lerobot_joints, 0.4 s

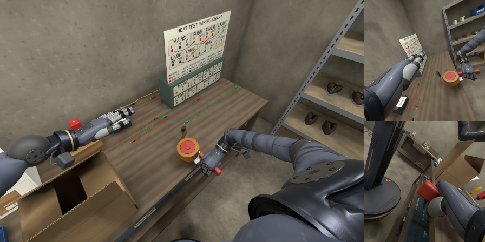R joints 20 51 -52 66 120 -75 -121, 350 -299 36, -10 31 -95, -23 92 32, 0, tips 16 58 103, 20 35 75, 5 33 75, -7 25 71, -18 27 73. L joints 59 43 -70 110 81 -33 3, 491 -9 345, -2 -49 -87, -53 74 -41, 30, tips 55 -104 75, 27 -143 97, 4 -153 102, -18 -145 97, -40 -123 85. Torso joints 872. Base. Head -28 48. Camera 120 -38 782, 59 -32 -74, -47 -88 0
{"right_j1.pos": 20.3, "right_j2.pos": 51.2, "right_j3.pos": -51.7, "right_j4.pos": 65.8, "right_j5.pos": 119.8, "right_j6.pos": -75.5, "right_j7.pos": -120.9, "right_grip.pos": 0, "right_thumb_x.pos": 16.5, "right_thumb_y.pos": 58.5, "right_thumb_z.pos": 102.9, "right_index_x.pos": 20.1, "right_index_y.pos": 35.3, "right_index_z.pos": 74.8, "right_middle_x.pos": 4.9, "right_middle_y.pos": 33.5, "right_middle_z.pos": 74.9, "right_ring_x.pos": -7.5, "right_ring_y.pos": 25.3, "right_ring_z.pos": 71.2, "right_little_x.pos": -18.2, "right_little_y.pos": 27.1, "right_little_z.pos": 72.8, "left_j1.pos": 58.5, "left_j2.pos": 43.0, "left_j3.pos": -69.7, "left_j4.pos": 110.2, "left_j5.pos": 81.4, "left_j6.pos": -33.2, "left_j7.pos": 3.4, "left_grip.pos": 31, "left_thumb_x.pos": 55.4, "left_thumb_y.pos": -103.8, "left_thumb_z.pos": 74.7, "left_index_x.pos": 26.7, "left_index_y.pos": -143.5, "left_index_z.pos": 96.8, "left_middle_x.pos": 4.3, "left_middle_y.pos": -153.2, "left_middle_z.pos": 102.0, "left_ring_x.pos": -17.6, "left_ring_y.pos": -144.7, "left_ring_z.pos": 97.3, "left_little_x.pos": -40.0, "left_little_y.pos": -123.1, "left_little_z.pos": 84.9, "t1.pos": 872.1, "forward.pos": 0.0, "left.pos": 0.0, "turn_left.pos": 0.0, "pan.pos": -28.0, "tilt.pos": 47.8}

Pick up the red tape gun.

{"right_j1.pos": 19.9, "right_j2.pos": 53.7, "right_j3.pos": -51.4, "right_j4.pos": 69.8, "right_j5.pos": 120.9, "right_j6.pos": -74.5, "right_j7.pos": -119.8, "right_grip.pos": 0, "right_thumb_x.pos": 22.0, "right_thumb_y.pos": 80.0, "right_thumb_z.pos": 83.0, "right_index_x.pos": 19.5, "right_index_y.pos": 34.6, "right_index_z.pos": 69.8, "right_middle_x.pos": 4.7, "right_middle_y.pos": 32.7, "right_middle_z.pos": 72.8, "right_ring_x.pos": -8.2, "right_ring_y.pos": 24.9, "right_ring_z.pos": 68.1, "right_little_x.pos": -15.2, "right_little_y.pos": 25.6, "right_little_z.pos": 64.2, "left_j1.pos": 58.5, "left_j2.pos": 43.0, "left_j3.pos": -69.7, "left_j4.pos": 110.2, "left_j5.pos": 81.3, "left_j6.pos": -33.1, "left_j7.pos": 3.4, "left_grip.pos": 30, "left_thumb_x.pos": 55.4, "left_thumb_y.pos": -104.2, "left_thumb_z.pos": 75.0, "left_index_x.pos": 26.8, "left_index_y.pos": -143.3, "left_index_z.pos": 96.9, "left_middle_x.pos": 4.2, "left_middle_y.pos": -153.2, "left_middle_z.pos": 102.1, "left_ring_x.pos": -17.5, "left_ring_y.pos": -144.8, "left_ring_z.pos": 97.6, "left_little_x.pos": -40.1, "left_little_y.pos": -123.3, "left_little_z.pos": 84.7, "t1.pos": 872.4, "forward.pos": 0.0, "left.pos": 0.0, "turn_left.pos": 0.0, "pan.pos": -28.0, "tilt.pos": 47.8}
